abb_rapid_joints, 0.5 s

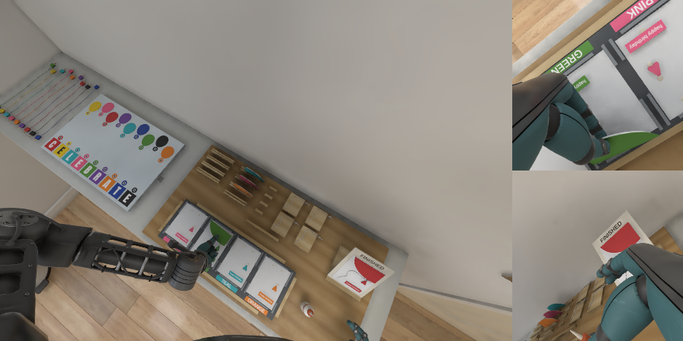R joints -37 55 -81 87 62 99 48, -23 -251 145, 63 76 -13, 77 -64 -1, 96, tips 16 -12 123, 24 106 124, 6 106 126, -10 40 66. L joints 53 50 -127 126 7 -60 -99, 245 154 71, 69 -39 -61, 52 -32 79, 0, tips 16 -38 124, 17 -52 126, 7 -44 68, -10 -41 61. Torso joints 675. Base. Head 3 69. Camera 216 3 873, 36 2 -93, 4 -100 0
T_ROB_R: MoveAbsJ [-37.1,54.6,-81.2,87.4,62.3,99.3,48.1], vmax, fine, tool0;
T_ROB_R: g_MoveTo 96.0;
T_ROB_R: Set_thumb [15.6,-12.4,122.9];
T_ROB_R: Set_index [23.7,105.8,124.3];
T_ROB_R: Set_middle [6.4,106.2,125.5];
T_ROB_R: Set_ring [-10.1,40.2,65.6];
T_ROB_L: MoveAbsJ [53.3,49.7,-126.7,126.2,7.2,-60.4,-99.0], vmax, fine, tool0;
T_ROB_L: g_MoveTo 0.0;
T_ROB_L: Set_thumb [15.5,-37.6,124.3];
T_ROB_L: Set_index [17.1,-51.6,125.6];
T_ROB_L: Set_middle [6.7,-43.7,68.0];
T_ROB_L: Set_ring [-9.7,-41.3,60.9];
Set_torso [675.4];
Set_base [0.0,0.0,0.0];
Set_head [2.6,68.8];

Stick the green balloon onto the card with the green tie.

T_ROB_R: MoveAbsJ [-37.1,54.6,-81.2,87.3,62.3,99.4,48.1], vmax, fine, tool0;
T_ROB_R: Set_thumb [15.5,-12.5,122.9];
T_ROB_R: Set_index [24.1,105.8,124.2];
T_ROB_R: Set_middle [6.3,105.9,125.4];
T_ROB_R: Set_ring [-10.1,40.3,65.3];
T_ROB_L: MoveAbsJ [53.0,49.6,-125.6,124.6,9.1,-57.2,-97.5], vmax, fine, tool0;
T_ROB_L: g_MoveTo 0.4;
T_ROB_L: Set_thumb [16.3,-42.5,123.2];
T_ROB_L: Set_index [17.8,-46.5,123.9];
T_ROB_L: Set_middle [6.6,-43.7,68.7];
T_ROB_L: Set_ring [-9.7,-40.8,61.2];
Set_base [-0.1,-0.2,0.0];
Set_head [2.5,68.8];
